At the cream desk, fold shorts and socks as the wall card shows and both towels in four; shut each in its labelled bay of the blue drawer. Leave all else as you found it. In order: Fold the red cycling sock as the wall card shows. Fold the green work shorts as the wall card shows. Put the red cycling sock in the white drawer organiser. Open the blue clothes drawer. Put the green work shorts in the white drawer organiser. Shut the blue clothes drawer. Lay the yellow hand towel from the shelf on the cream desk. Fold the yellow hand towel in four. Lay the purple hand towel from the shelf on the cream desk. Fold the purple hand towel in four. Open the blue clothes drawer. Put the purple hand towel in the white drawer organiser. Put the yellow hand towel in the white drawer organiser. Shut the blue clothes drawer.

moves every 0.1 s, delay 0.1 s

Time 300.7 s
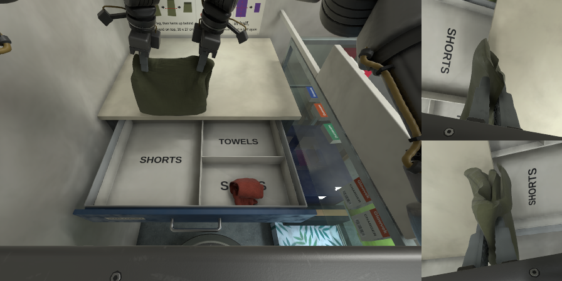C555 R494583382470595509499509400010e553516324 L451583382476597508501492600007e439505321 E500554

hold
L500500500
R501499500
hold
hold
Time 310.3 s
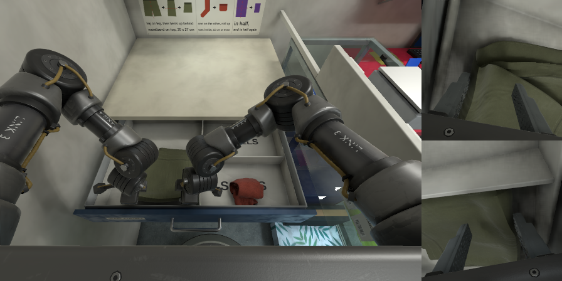C555 R477660308465592518499519402056e549570328 L433660309472594518501482598056e421557332 E500554

R506483499 L504482499
R507481500 L504481500
R509477501 L504478501
R511476502 L505477502
R512476504 L505476503
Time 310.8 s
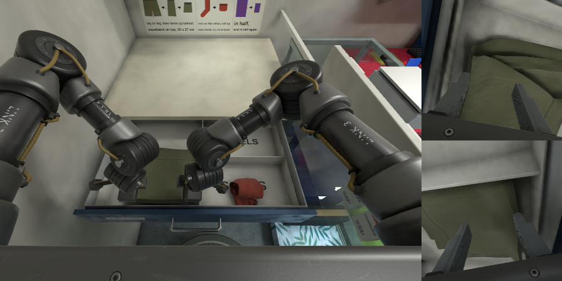C555 R481649309465592518499519402056e552561330 L435650309472594518501482598056e424547332 E500554

R512478505 L504477505e504474498
R513478506499500499500 L504478507e500471498
R518477508497500497500 L504480508498500500500
R523475511496500495500 L504482509496500499500
R528478513495500494500 L504484510495500499500
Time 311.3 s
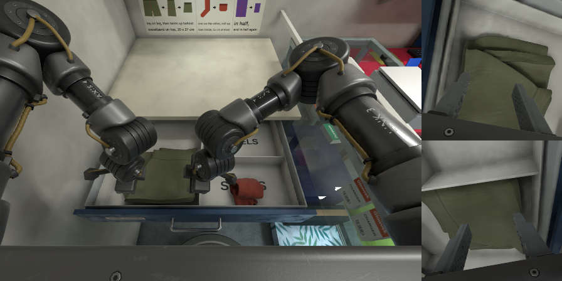C555 R488639311467593516499517401056e560549332 L437640312471594516501483599056e422535331 E500554

R529480515495500494500 L504484512495500499500
R531484516494501494500e529477499 L505485513495500499500
R532485517495501493500 L505486513495500499500
R532486517495501493500 L504486513494500499500
R532487517495500493500 L504487513494500499500
